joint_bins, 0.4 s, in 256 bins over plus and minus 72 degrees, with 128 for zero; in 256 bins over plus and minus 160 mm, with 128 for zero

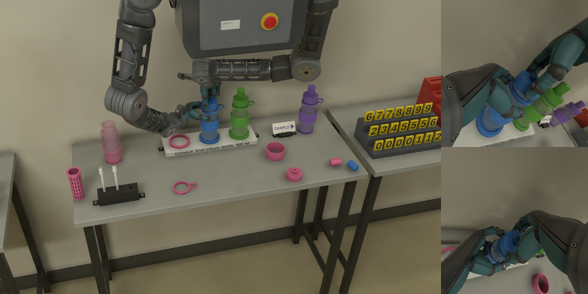R joints 12 10 -74 92 -21 -97 102, 324 8 198, -2 -3 -100, 85 -52 0, 54, tips 15 15 125, 24 84 125, 6 84 125, -10 42 57. L joints -10 17 -37 67 -25 31 105, 326 8 145, 2 -95 -31, -100 -2 0, 60, tips 15 -10 124, 23 -84 125, 7 -85 125, -10 -43 56. Torso joints 738. Base. Camera -1210 346 1213, 76 -19 -62, -23 -97 1

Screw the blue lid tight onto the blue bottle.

126 108 144 107 131 106 165 103 128 128 128 128 128 128 128 128 128 128 128 128 128 128 128 128 128 128 128 120 128 128 128 128 128 128 128 128 128 128 128 128 128 128 128 128
